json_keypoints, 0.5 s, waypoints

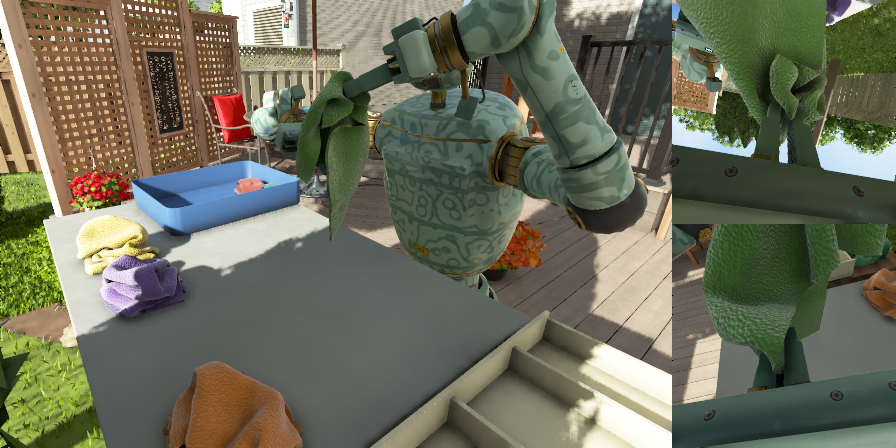R 533 46 1042, 7 90 -43, 100 -6 4, 3. L 586 179 1194, 38 -83 -41, 91 41 1, 9. Base. Camera 975 620 1232, -58 -72 -39, -78 62 1
{"right": {"points": [525.0, -62.2, 1093.6, 521.8, 46.3, 1041.1, 545.0, 44.9, 1042.0]}, "left": {"points": [540.7, 278.6, 1243.1, 599.5, 185.1, 1194.0, 573.1, 173.1, 1193.7]}, "base": [0.0, 0.0, 0.000]}

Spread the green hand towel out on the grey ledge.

{"right": {"points": [525.6, -85.9, 1174.7, 530.9, 21.0, 1119.5, 550.7, 18.8, 1120.8]}, "left": {"points": [537.7, 288.6, 1203.1, 594.6, 200.5, 1143.4, 571.8, 189.6, 1143.2]}, "base": [0.0, -0.5, 0.000]}
